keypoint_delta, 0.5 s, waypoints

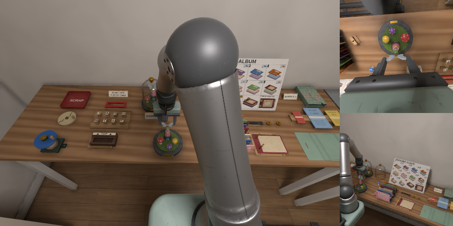R -12 620 438, 0 100 0, -100 0 -1, 55. Base. Head 0 52. Camera 767, 0 78 62, 100 0 0

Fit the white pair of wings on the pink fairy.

R500507500494499500506499500 B500500500 E500500
